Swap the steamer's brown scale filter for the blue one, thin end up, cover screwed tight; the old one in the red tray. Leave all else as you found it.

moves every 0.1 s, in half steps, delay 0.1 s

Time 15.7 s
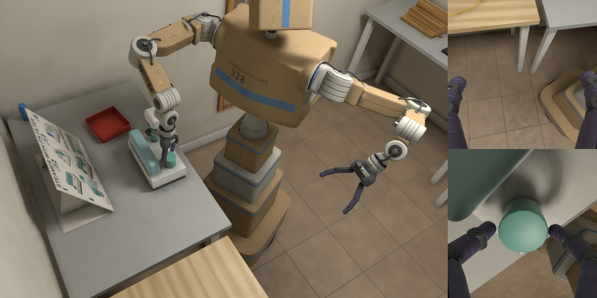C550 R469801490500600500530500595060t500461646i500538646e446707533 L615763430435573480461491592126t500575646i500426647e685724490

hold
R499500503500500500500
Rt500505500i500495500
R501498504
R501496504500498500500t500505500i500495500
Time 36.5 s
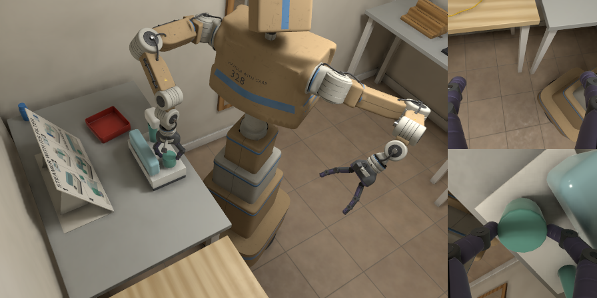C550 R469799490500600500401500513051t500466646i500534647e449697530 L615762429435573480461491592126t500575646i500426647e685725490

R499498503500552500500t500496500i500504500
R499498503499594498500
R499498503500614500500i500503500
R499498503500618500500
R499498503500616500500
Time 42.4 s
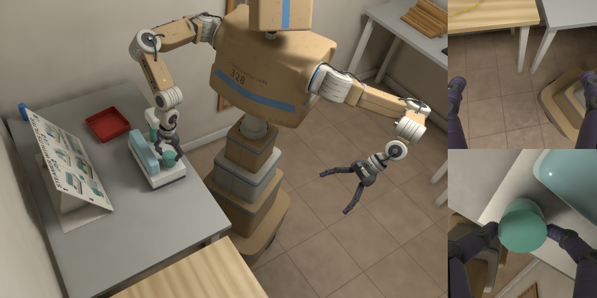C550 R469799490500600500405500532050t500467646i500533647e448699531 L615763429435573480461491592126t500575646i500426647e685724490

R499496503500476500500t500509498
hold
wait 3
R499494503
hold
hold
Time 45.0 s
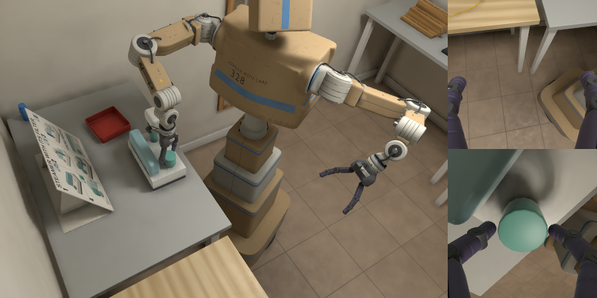C550 R469799490501600500535500594060t500462646i500538647e446706533 L615762430435573480461491592126t500575646i500426647e685725490

Rt500505500i500495500
R501496504500498500500t500507499i500489498
R501496504500490500500t500516496i500477494
R499498503498450501500t500521494i500470491
R499498503498406501500t500517495i500476493
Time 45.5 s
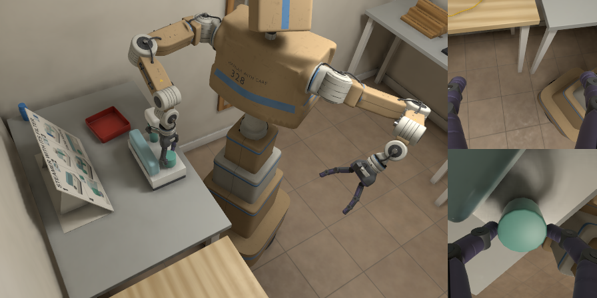C550 R469799490500600500527500596050t500466646i500533647e446706533 L615763429435573480461491592126t500575646i500426647e685725490

R499496503500386500500t500516496i500478494
R499496503500384500500t500513497i500482496
R499496503500382500500t500512498i500484497
R499496503500382500500t500511498i500485497e511472495
R499498503499382498500t500510498
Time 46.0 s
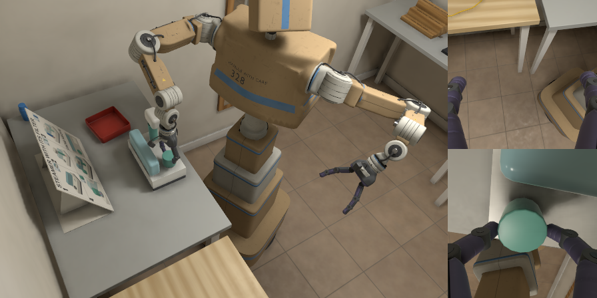C550 R469799490500600500421500561050t500466646i500533647e448699531 L615763430435573480461491592126t500575646i500426647e685725490

R499498503500392500500i500486497
R499496503500434500500
Rt500510498i500487497
R499498503499496498500
hold
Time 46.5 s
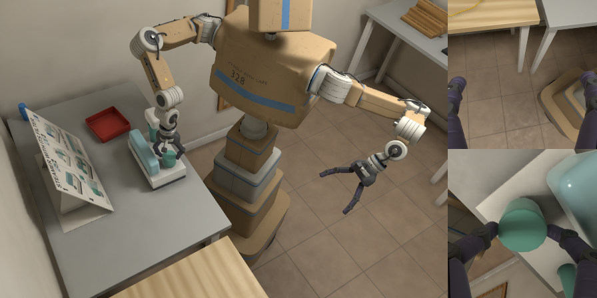C550 R469799490500600500401500513051t500466646i500533647e450696530 L615763429435573480461491592126t500575646i500426647e685725490

Ri500485497
Rt500508499i500488498
Rt500503500i500496500
R499498503500502500500t500499500i500501500
Rt500497500i500503500
R499498503498512501500t500496500i500504500
R499498503498552501500
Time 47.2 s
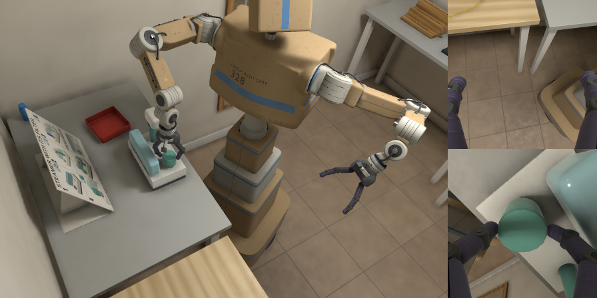C550 R469799490500600500401500514054t500464646i500535647e450696531 L615762430435573480461491592126t500575646i500426647e685725490

R498498504500594500500
R498498504500614500500
R499498503500618500500
R502498503500618500500e497516499
R499498503500614500500
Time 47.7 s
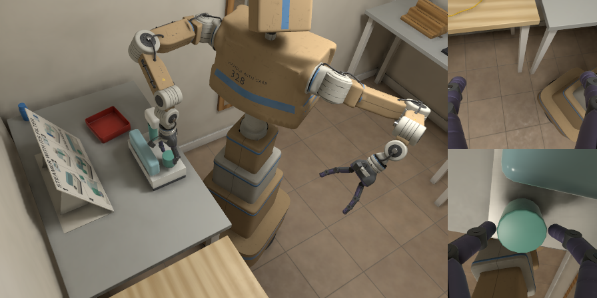C550 R469799490500600500452500588060t500461646i500538647e447702532 L615762430435573480461491592126t500575646i500426647e685725490

R499498503500616500500
R501498504500606500500
R499498503500568500500
R499498503500522500500
hold
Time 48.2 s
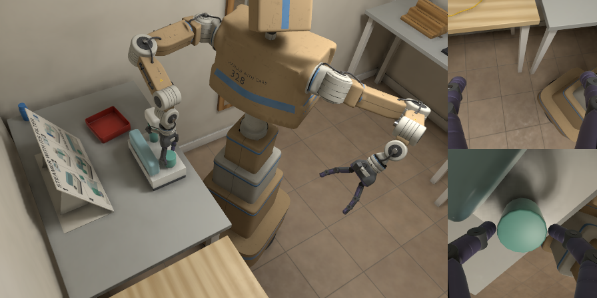C550 R469799490500600500533500594060t500461646i500538647e445706533 L615762430435573480461491592126t500575646i500426647e685725490

hold
Rt500505500i500495500
hold
Rt500505500i500495500
R501498502500490500500t500501500i500495500
R501498502500448500500t500506498i500491498
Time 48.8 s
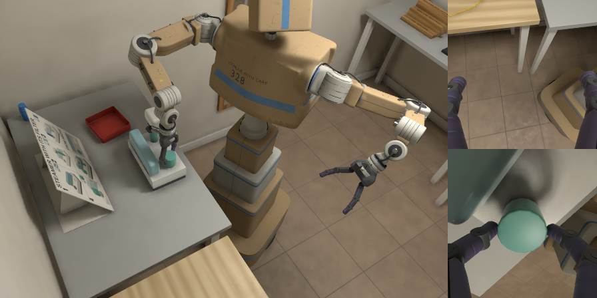C550 R469799490500600500535500594053t500465646i500534647e446706533 L615763430435573480461491592126t500575646i500426647e685725490

R499498503500406500500t500517495i500476493
R499496503500388500500t500527491i500462486
R499496503499382498500t500528491i500460484
R499496503499382498500t500528491i500460484e509470496
R499494503498384501500
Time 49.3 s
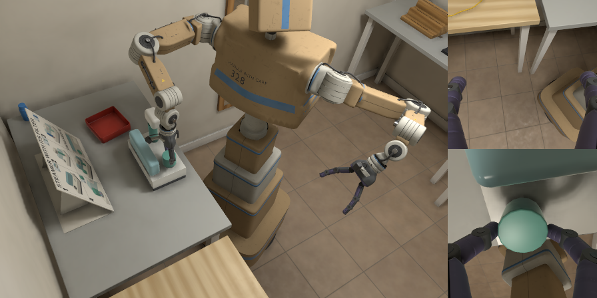C550 R469799490500600501455500589049t500467645i500533646e447702532 L615763429435573480461491592126t500575646i500426647e685725490

R499494503498380501500
R499496503499390498500
R498494504499432498500
R498492504500476500500t500526491i500461485
hold
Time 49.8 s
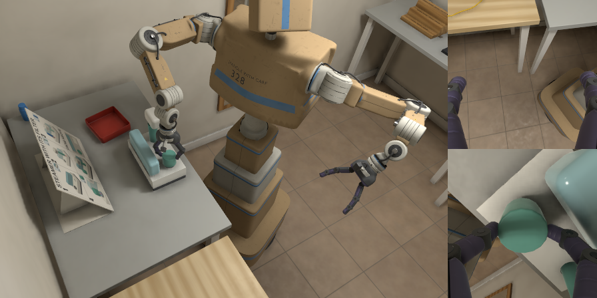C550 R469798490500600500401500515048t500468645i500533646e449696531 L615763430435573480461491592126t500575646i500426647e685725490

hold
hold
hold
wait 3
R499474503
R501452502
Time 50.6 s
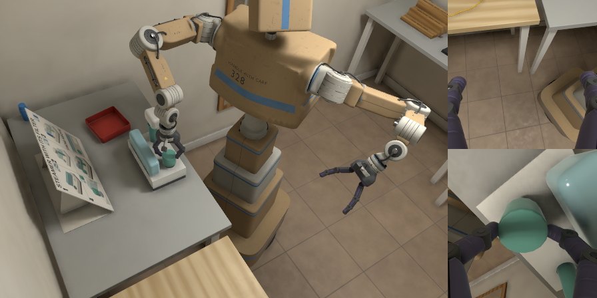C550 R469797490500600500401500513048t500468645i500533646e450696531 L615763430435573480461491592126t500575646i500426647e685725490

R506448494
R514456481
R530472455
R546492433
R550518428
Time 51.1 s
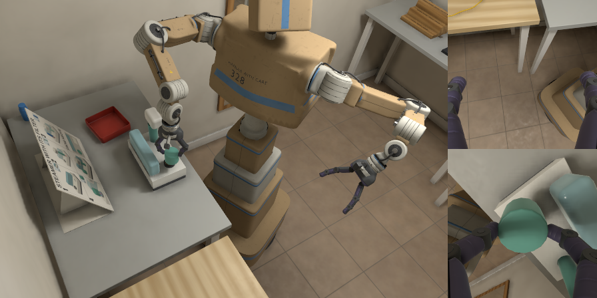C550 R474787483500600500401500513048t500468645i500533646e454690529 L615762430435573480461491592126t500575646i500426647e685725490

R548544431
R533570449
R521586467
R512588482e535588481
R506584494e525586490
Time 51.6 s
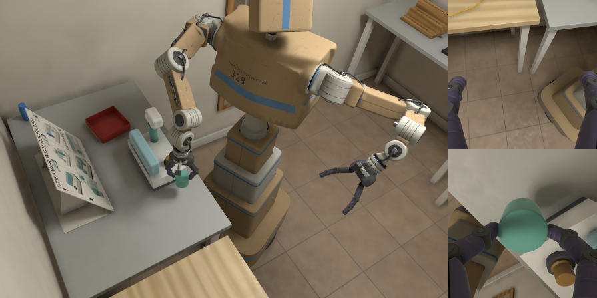C550 R484804467500600501401500513048t500468645i500533646e472704515 L615763429435573480461491592126t500575646i500426647e685725490

R500564500e519564497
R499542503
R499520503
R499506503
hold
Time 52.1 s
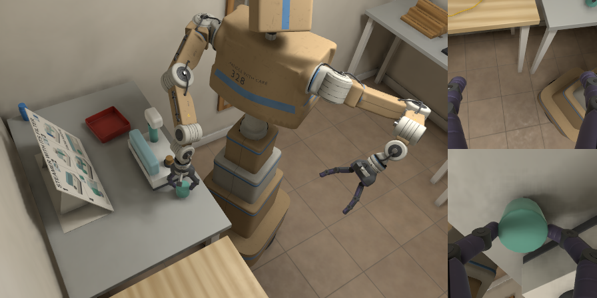C550 R484817466500600500401500513048t500468645i500533646e477719514 L615762430435573480461491592126t500575646i500426647e685725490

hold
hold
R498500504
R499504506
R501506504
R501506504
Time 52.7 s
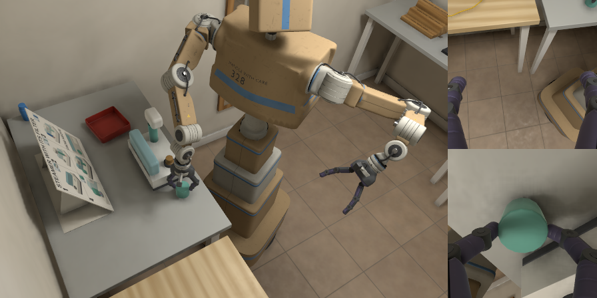C550 R484818466500600500401500513048t500468645i500533646e477720514 L615763430435573480461491592126t500575646i500426647e685725490

R501506504
R499496503
hold
hold
hold
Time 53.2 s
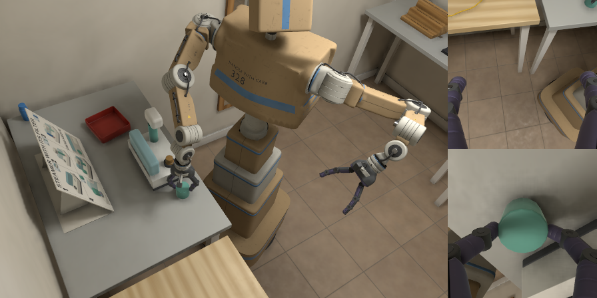C550 R484819466500600500401500513048t500468645i500533646e477720514 L615763429435573480461491592126t500575646i500426647e685725490

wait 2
R501498504t500520495i500469490
Rt500507499i500489498
Rt500499500i500501500
Rt500497500i500503500
Rt500496500i500505500
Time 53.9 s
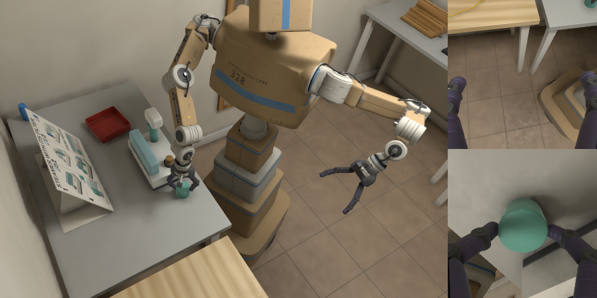C550 R484819466500600500401500513052t500466646i500535646e477720514 L615763430435573480461491592126t500575646i500426647e685725490

Rt500494500i500506500
hold
Ri500502500
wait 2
R498492504
R499470506496502501500
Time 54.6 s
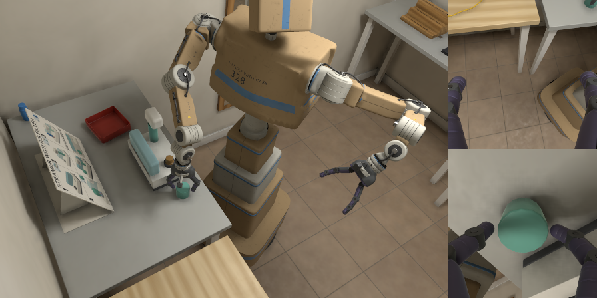C550 R484819466500600500401500513064t500460646i500540646e477720514 L615763430435573480461491592126t500575646i500426647e685725490

R498446508492504503500
R490424521482512505500
R484410533470522509500
R475418548462526511500
R466434564460528513500e419464559
